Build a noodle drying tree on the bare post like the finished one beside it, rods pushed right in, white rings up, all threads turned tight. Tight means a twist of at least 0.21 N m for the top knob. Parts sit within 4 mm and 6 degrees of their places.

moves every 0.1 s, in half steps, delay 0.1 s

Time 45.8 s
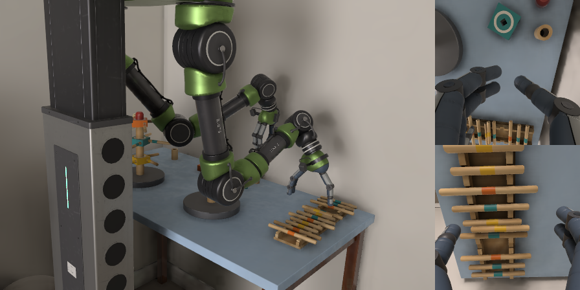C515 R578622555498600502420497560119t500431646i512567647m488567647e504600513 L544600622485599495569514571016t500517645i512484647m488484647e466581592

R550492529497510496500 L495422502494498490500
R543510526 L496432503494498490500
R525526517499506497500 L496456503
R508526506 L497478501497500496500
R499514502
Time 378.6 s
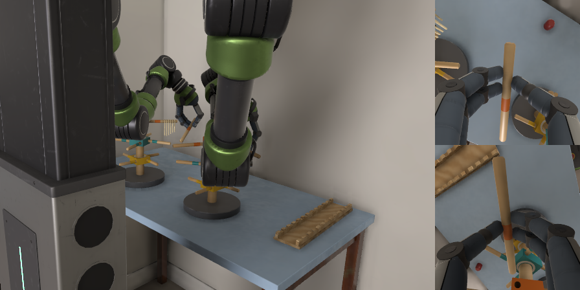C515 R522581542513599505412514455007t500487645i512511646m488511647e504565453 L475582623516594531596493472007t500512644i512487646m488488646e436562532

R479482510504506497500 L501484467463436488500
R479484512504506497500 L508484462468438488500
R480490513503506499500 L513484460470442488500
R481500515501504498500 L516494459476452490500
R487506518501504498500t500509497m500490496 L517502461482464491500
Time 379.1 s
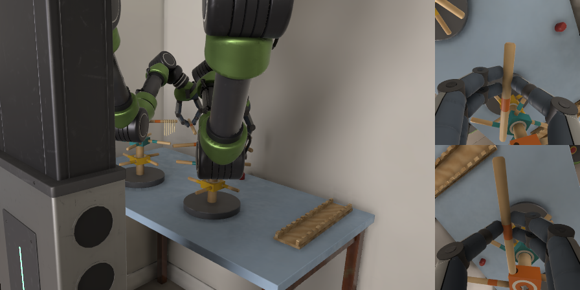C515 R517578545515599506410517460007t500487645i512511646m488511647e501563457 L476579617514598512596483521007t500512644i512487646m488488646e436564529

R491508513 L513504473491478496500
hold
R498500499502500501500
hold
L500498496500500500500
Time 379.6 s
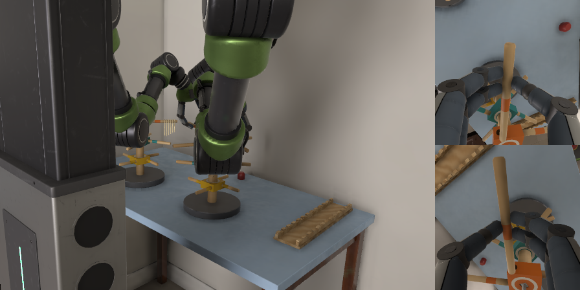C515 R515579548516598506409517461007t500487645i512511646m488511646e500561459 L478579612516598507591482539007t500512644i512487646m488488646e437566525

R499500497t500512495i500489496m500489495 Lt500489495i500509496m500509496
R500506500t500519491i500484493m500484492 L501504494t500482492i500515494m500515494
R500512500t500521490i500483492m500483492 L501512494500502500500t500481490i500516493m500516493
R499518502502500501500i500483492m500483492 L504520493
R499522502 L504522491500504500500
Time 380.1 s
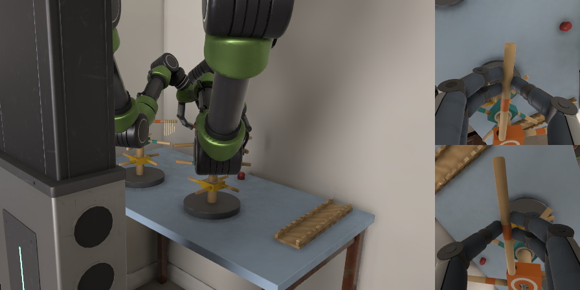C515 R515580549516599507409517461006t500487645i512510646m488510646e500561458 L478580612516598507591482539006t500511644i512488645m488488645e437566525

R497522501 L503520490t500482491
R498518499 L502516492
R498510499 L501508494502502501500
hold
hold
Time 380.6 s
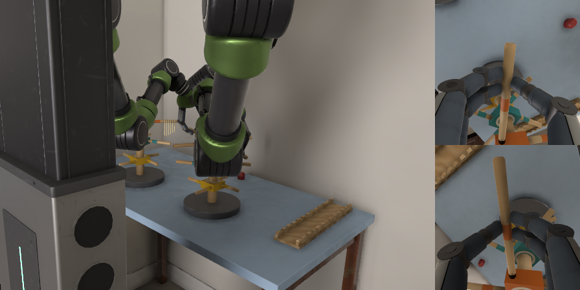C515 R515585549515599507409517461006t500487645i512510646m488510646e500562458 L479585610516598507591483537006t500511644i512488645m488488645e436568523

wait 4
L502496496
hold
hold
hold
R498498499500502500500 L501500494498498499500
R496498503498502499500 L503500490
R496498507 L504500488
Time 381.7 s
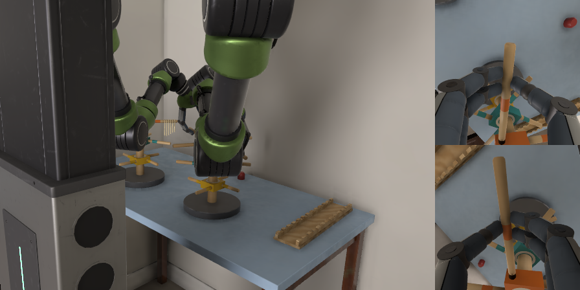C515 R514585550515599507409517462006t500487645i512510646m488510646e500562458 L479585610516598506591483537006t500511644i512488645m488488645e437568523

R496498507 L504498488
R497498505 L503498490
R496498503 L503498490
R496498503 L503498490
R498498504 L503498490
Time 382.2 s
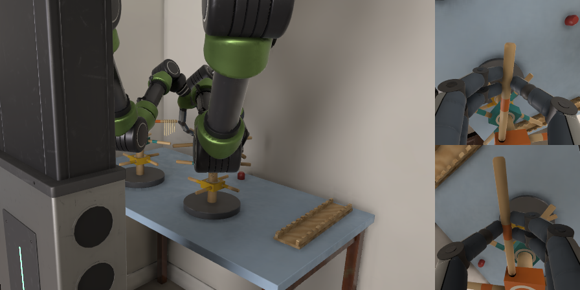C515 R514585552516599506409517462006t500487645i512510646m488510646e500560460 L480585608516598506591483537006t500511644i512488645m488488645e437568521

R498498504 L503498490500498500500
R499498506 L502498487
R499498506500498500500 L502498487500498500500
R498498508 L504498484500498500500
R496498509 L504498482
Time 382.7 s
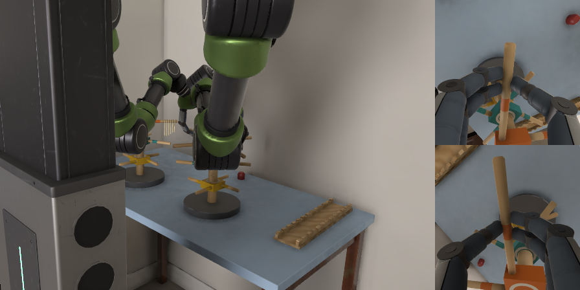C515 R513585553516599506409517461006t500487645i512510646m488510646e499559461 L480585607516598507591483538006t500511644i512488645m488488645e437569520

R496496509502498501500 L505498480
R496496507
hold
L505498489
hold
hold
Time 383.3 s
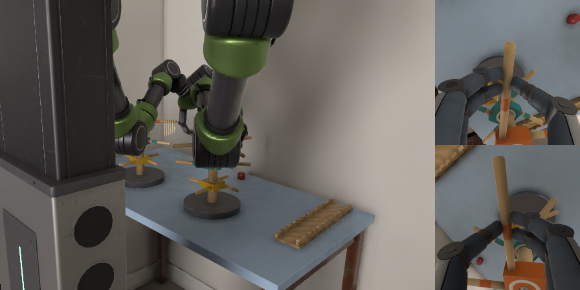C515 R513585555516599506410517461006t500487645i512510646m488510646e499558462 L480585606516598507590483539006t500511644i512488645m488488645e437570519

Rt500526486i500478489m500479489 L503498495t500477487i500521490m500521490
R499498497t500521490i500483492m500483492 L502498496t500482491i500516493m500517493
Rt500507497i500494498m500494498 L499498497t500494497i500506498m500506498
Rt500499500i500501500m500501500 Lt500501500i500499500m500499500
Rt500498500i500502500m500502500 Lt500502500i500498500m500498500
Rt500497500i500503500m500503500 Lt500503500i500496500m500496500
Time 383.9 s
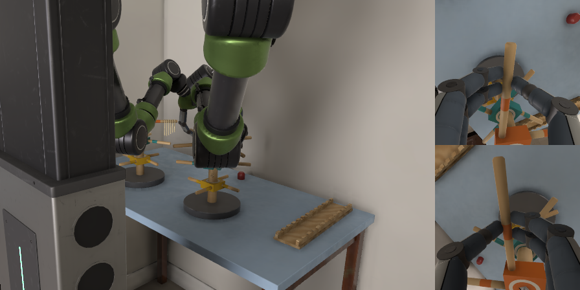C515 R513585555516599507410517461008t500486645i512511647m488511646e499558462 L480585606516598507591483539008t500513644i512488646m488488646e437570519

Rt500496500i500504500m500504500 Lt500504500i500496500m500496500
Rt500493500i500507500m500507500
Rt500495500
Lt500502500i500498500m500498500
Lt500503501i500498500m500498500
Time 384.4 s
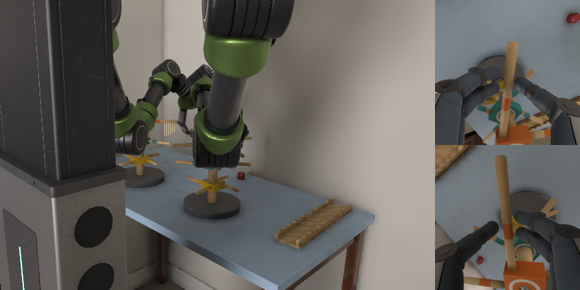C515 R513585555516599507410517461021t500480645i512518647m488518646e499558462 L480585606516598506591483539017t500517644i512483646m488483646e437570519

R501498494 L501498498m500498500
R507498481 L496498507t500502501
R515500465 L491500518500498500500t500502501i500499501m500499501
R522500451 L487500527
R525500441 L484500532
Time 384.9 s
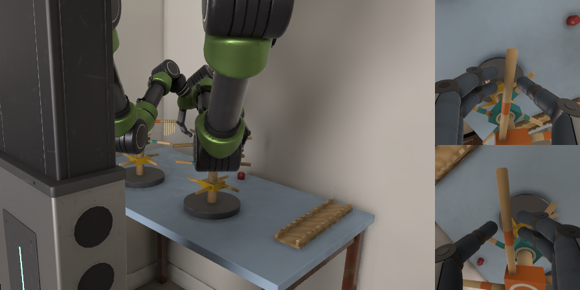C515 R514585552516599507410517461024t500479645i512520647m488520646e500560460 L479585608516599506590483539023t500520645i512481646m488481646e436569520

R528500436 L481498538
R528502434500498500500 L479500539
R520502436 L471500535503498499500
R508504439 L467504526
R494506450 L462504513
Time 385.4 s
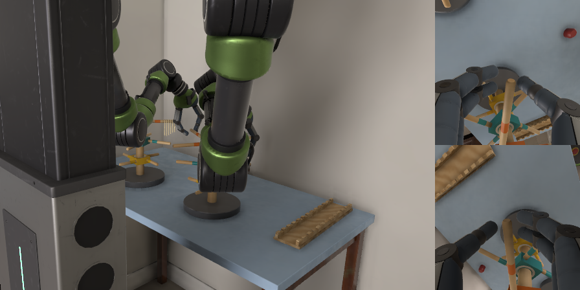C515 R520586539515599507410517460024t500479645i512520647m488520646e503567449 L475586616516598507590482540024t500521646i512480647m488480647e435566526

R485506463 L466502501
R487504480 L478502496
hold
R499500497
hold
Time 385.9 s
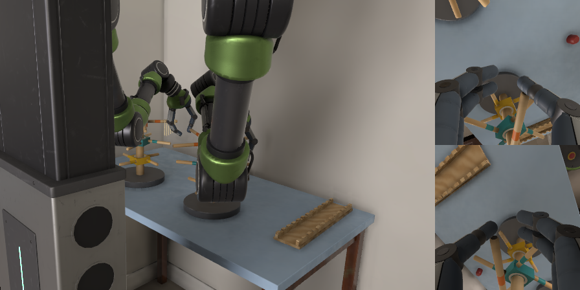C515 R517587533515599507410517460024t500479645i512520647m488520646e502570444 L469587617516598507590482540024t500521646i512480647m488480647e433566526

hold
R496496500500502500500 L503494495
R492496503501504498500 L508492493500502500500
R493496505 L509492491
R495498506 L508494488
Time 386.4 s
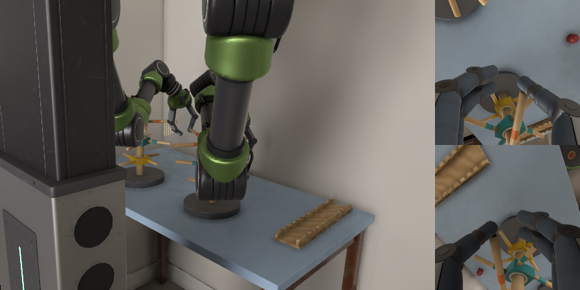C515 R517586534516598507410517461024t500479645i512520647m488520646e502570444 L470586617516598507590482540024t500521646i512480647m488480647e433566526

R496496507500498500500t500500501 L502496487
R497494505 L500496487500498500500
R496494509 L502498483
R493496510502498501500 L506500479
R491496513 L508500475
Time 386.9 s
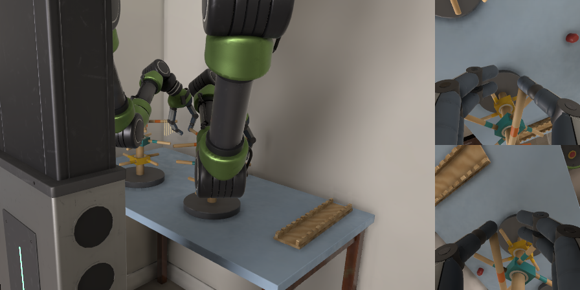C515 R516586535516598507410518461024t500478646i512520647m488520646e502569446 L470586616516598508590482541024t500521646i512480647m488480647e433567525

R491496513 L512500472
R493496514 L512498470
R493498514 L512498470
R491498513t500501499 L512498472
R491498513 L512500472
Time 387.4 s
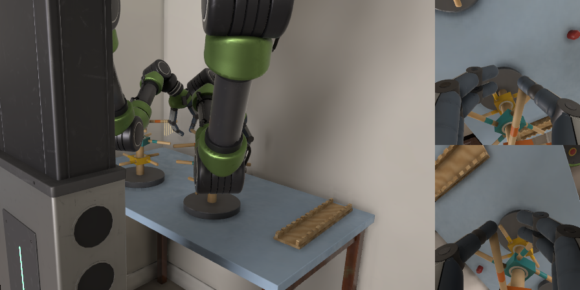C515 R515586539516598507410518461024t500478646i512520647m488520646e501568448 L472586612516598508589482541024t500521646i512480647m488480647e434568522

R491496513 L513500473
R493496514 L513500473
R494496513 L511500474
R495498511 L510500476
hold
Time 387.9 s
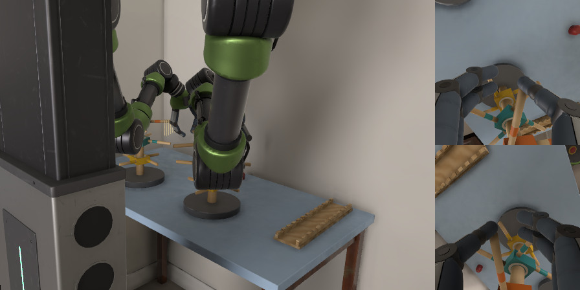C515 R514586541516598507410518461023t500479645i512520647m488520646e500566451 L473586609516598508589482541024t500521646i512480647m488480647e434569520

Lt500499499
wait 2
Rt500500501
hold
R496494503 L503500490
R496494498 L503500495
R495496497502498501500 L504500497498506499500t500499500
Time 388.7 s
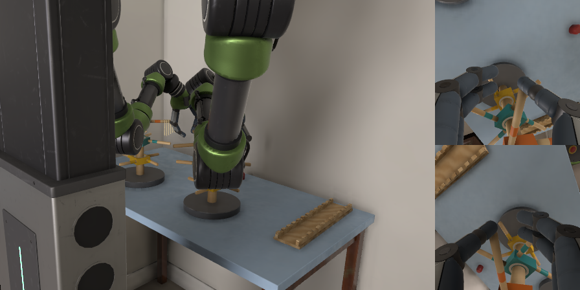C515 R514586541516598507409518462024t500479646i512520647m488520646e500566451 L473586609516598508589482541024t500521645i512480647m488480647e434570519

R493498496502500501500 L505500498
R489498495500504500500t500500499 L508500502500510500500
R485498495500508500500 L512498504500512500500
R483498494500510500500 L513498504500514500500t500501501
R483498494503510499500 L513498504500514500500
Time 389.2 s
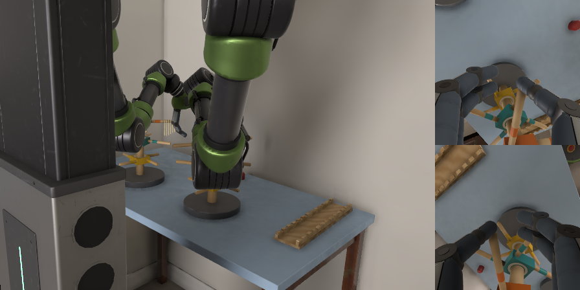C515 R512586540516598506408517465025t500478646i512520647m488520646e500566451 L475586610517598507591482537023t500520645i512480647m488480647e434569521

R488496492t500501500 L509498504
R496496491500504500500 L504498504
R501498489t500502500 L500498504
R504498488500500500500 L497498505
hold
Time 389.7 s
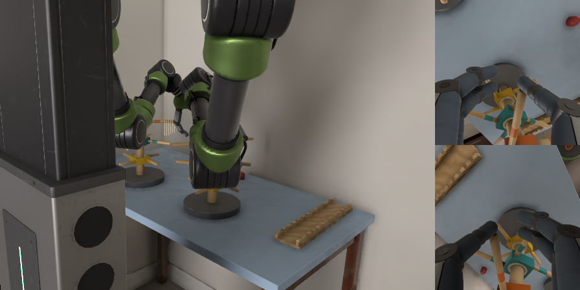C515 R511586539517598506407518469023t500479645i512520647m488520646e499566451 L476586612517598506593482532024t500521646i512480647m488480647e435567524

Rt500499500
Rt500499500
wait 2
R496480494 L496480498
R496460491 L492458498t500503500i500497500m500496500
R495442484504506502500 L490436493505508503500t500512500i500488500m500488500
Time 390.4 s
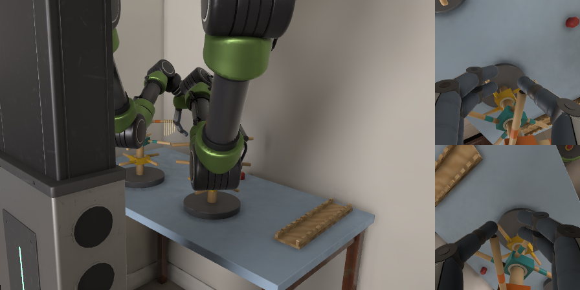C515 R511585538517598506407518469024t500479645i512520647m488520646e499567450 L476585612517598505593482532024t500521646i512480647m488480647e435567525

R498442477510512503500 L491428482511516505500t500513500i500487500m500487500
R506466470517522506500 L497442470520528510500
R515494465523530507500 L505464458526538515500
R522516464527534509500 L512484453530542517500
R523524467527534509500 L513494455528542516500
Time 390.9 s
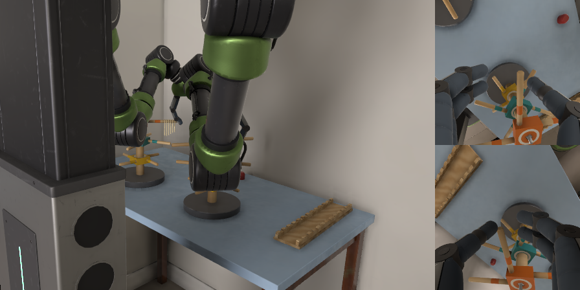C515 R511577534515598513403517481024t500479645i512520647m488520646e499567449 L474573609513598513597485516049t500534646i512468647m488468647e436566526

R520524474521530506500 L512500463522536513500
R513520482516522504500 L507502472517528511500
R507512490510514503500 L504502482511516505500
L503500490505508503500
R502500496
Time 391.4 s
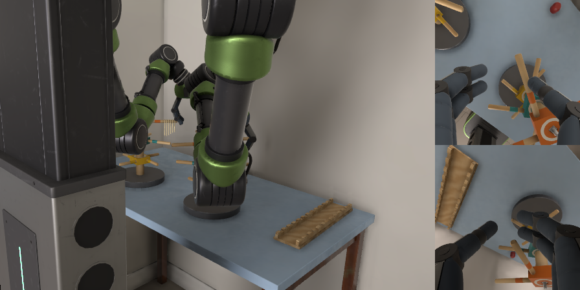C515 R515581529515596525401514503024t500479645i512520647m488520646e501572441 L476573602509596527599494490050t500534646i512467647m488467647e437569519

hold
hold
R500494496 L499494497
R500486496e499486502 L499486497e501486503
R499472497e499472502 L499470497e500472500
R499456497e499456502 L499456497e502456501
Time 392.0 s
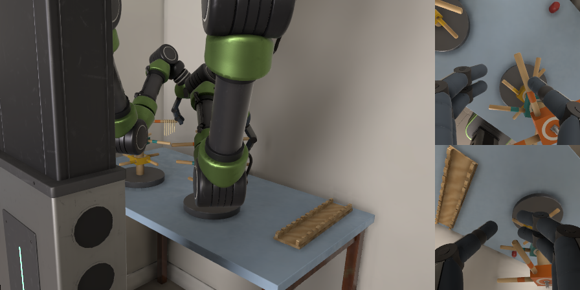C515 R515581529514596525401514504024t500479645i512520647m488520646e501571441 L476573602509596527599494489050t500534646i512467647m488467647e437569519

R499442497e500448504 L500442496e501448503
R500434496e499444506 L500434496e504444506
R501438498e500446504 L502436496e502444505
R501444498e501446503 L501442498e501446503
R501446498e501446503 L501444498e501446503
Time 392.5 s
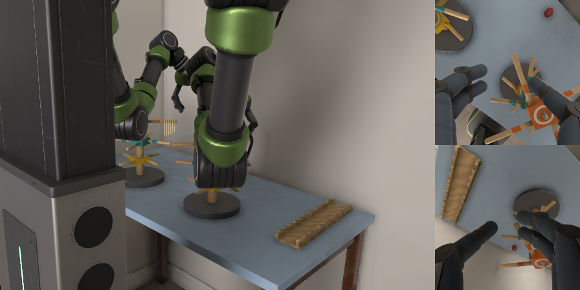C515 R515569529514596526401514504024t500479645i512520647m488520646e501561441 L476561602509596528599494489050t500534646i512467647m488467647e437558520

R500446496e499448502 L499446497e502446501
R500448496e500448500 L500446496e500448500
R500448496e500448500 L500446496e500448500
R499448497e500448500 L500448496e500448500
R499448497e501448503 L499448497e500448500
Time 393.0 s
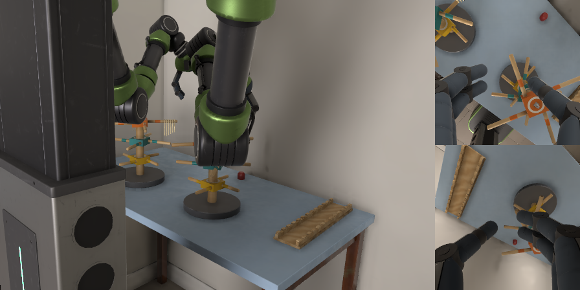C515 R515557529514596525401514504024t500479645i512520647m488520646e501549441 L476549602509596527599494489050t500534646i512467647m488467647e437547520

R501448498e501448503 L499448497e500448500
R501454498e501450498 L499454497e501450498
R502466496e502456496 L502464496e500456496
R500482496
hold
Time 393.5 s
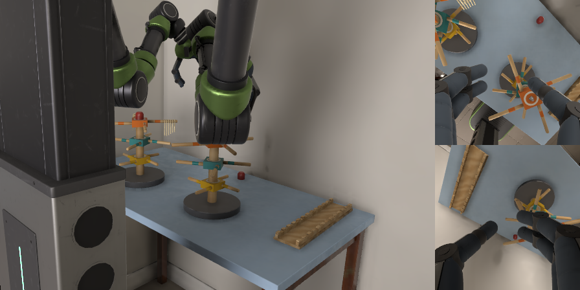C515 R515547529514596526401514504024t500479645i512520647m488520646e501538441 L476539602509596528599494489050t500534646i512467647m488467647e437536520

hold
L499496497
hold
hold
B500500501
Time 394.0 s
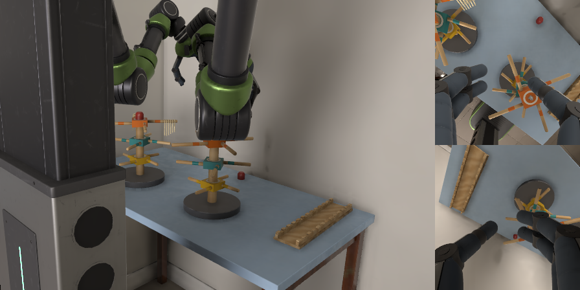C515 R515547529514596525401514504024t500479645i512520647m488520646e501537440 L476538602509596527599494489050t500534646i512467647m488467647e437535519

B499501507
B496502519
B493502533
B490503546
B488504556
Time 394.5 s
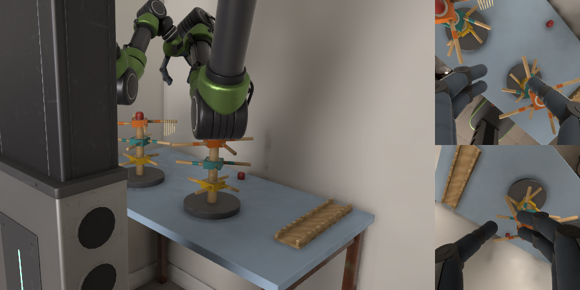C515 R506547533512596526401514497024t500479645i512520647m488520646e499537442 L462538602507596528600494496050t500534646i512467647m488467647e430535517

B487505564
B486505570
B485506573
B484505573
B485505571
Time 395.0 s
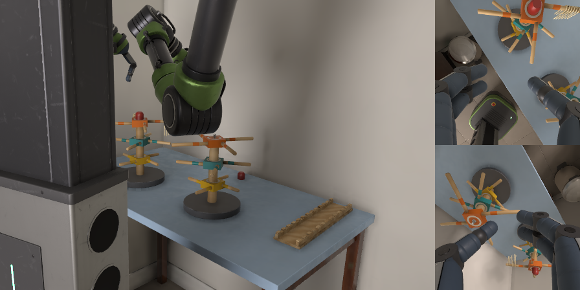C515 R469547538505596529405514472024t500479645i512520647m488520646e486537449 L409538594499596529597494522050t500534646i512467647m488467647e401535505

B486505566
B488504559
B490503549
B493503537
B496502523
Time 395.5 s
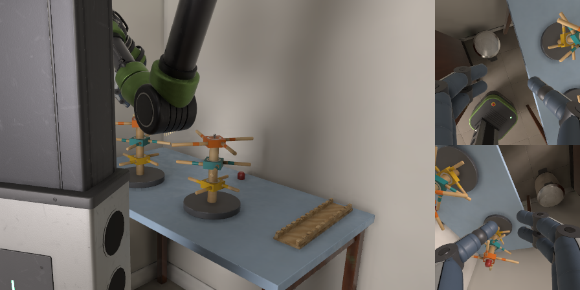C515 R437546534499596529414514451024t500479645i512520647m488520646e473537452 L366538576493596528590494543051t500534646i512467647m488467647e378535486

B498501510
B502500502
B509500499
B516500499
B522500500
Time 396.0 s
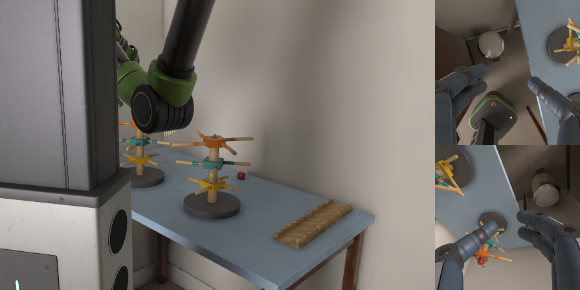C515 R434546536498596530415514449024t500479645i512520647m488520646e471537454 L362538575492596528589494545051t500534646i512467647m488467647e374535484

B528500500
B534500499
B540500499
B544500499
B547500499
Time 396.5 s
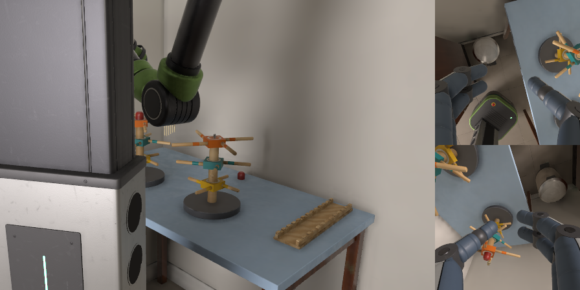C515 R437546554498596529415514449024t500479645i512520647m488520646e474537470 L365538593492596528589494545051t500534646i512467647m488467647e377535501

B551500499
L502498496 B554500499
B555500499
B556500499
B556500499
